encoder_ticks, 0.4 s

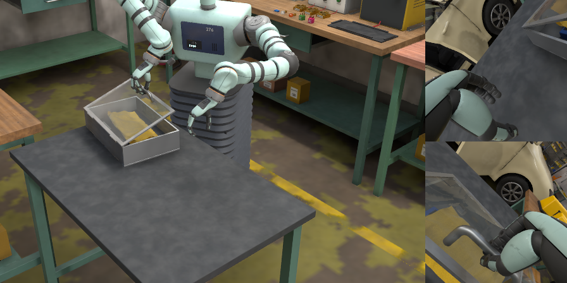R joints 135 40 -120 114 -118 83 -72, 482 -99 1001, 0 0 -100, 80 -59 1, 0, tips 13 26 104, 18 37 104, 3 40 104. L joints 78 55 -55 76 103 -73 20, 641 200 983, -3 2 -100, -81 59 4, 45, tips 12 -10 105, 18 -68 105, 3 -68 105. Torso joints 230. Base. Camera 2135 794 1865, -81 -30 -50, -35 94 1
3584,2507,678,3349,702,2990,1228,0,13,26,104,18,37,104,3,40,104,2932,2674,1420,2914,3225,1216,2273,45,12,-10,105,18,-68,105,3,-68,105,230,0,0,2048

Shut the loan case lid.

3536,2452,679,3371,655,2986,1326,0,14,38,100,16,31,101,3,39,104,2931,2678,1420,2920,3224,1217,2276,45,12,-10,105,18,-68,105,3,-68,105,230,0,0,2048
